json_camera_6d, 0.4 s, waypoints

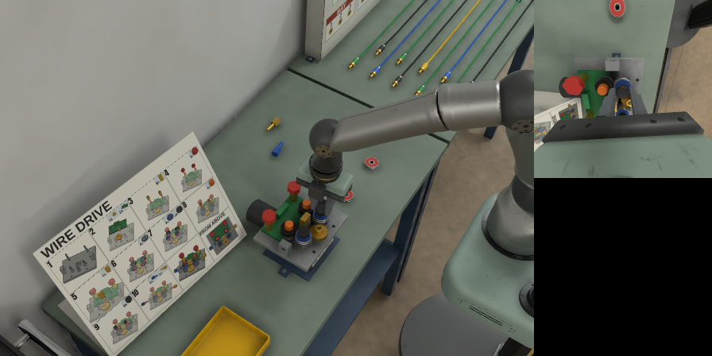R 122 64 1369, 1 63 77, 87 38 -32, 25. Base. Camera 1249, -1 -63 -78
{"arm": {"position": [0.122, 0.064, 1.369], "rotation": [0.497, -0.674, 0.547, 0.868, 0.380, -0.320], "gripper": 0.025}, "base": [0.000, 0.000, 0.000]}

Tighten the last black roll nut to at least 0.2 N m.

{"arm": {"position": [0.122, 0.064, 1.369], "rotation": [0.995, -0.083, 0.052, 0.097, 0.770, -0.630], "gripper": 0.000}, "base": [0.000, 0.000, 0.000]}
